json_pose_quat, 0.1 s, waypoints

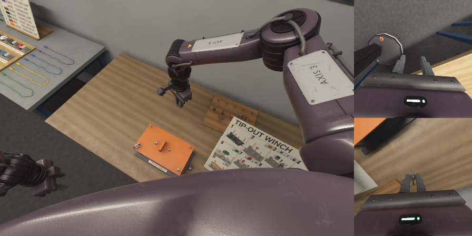R 545 -97 1000, 0 -1 -100, 89 45 0, 16. L 287 418 961, 0 0 -100, 95 32 0, 41. Base. Head -10 60. Camera 122 -9 1614, 49 -9 -87, -17 -98 0
{"right": {"position": [0.545, -0.097, 1.000], "rotation": [0.002, 0.523, 0.852, -0.002], "gripper": 0.016}, "left": {"position": [0.287, 0.418, 0.961], "rotation": [0.002, 0.584, 0.812, -0.001], "gripper": 0.041}, "base": [0.000, 0.000, 0.000], "head": [-0.174, 1.047]}

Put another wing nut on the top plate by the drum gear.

{"right": {"position": [0.534, -0.070, 1.004], "rotation": [0.001, 0.446, 0.895, 0.001], "gripper": 0.000}, "left": {"rotation": [0.000, 0.585, 0.811, 0.003]}}
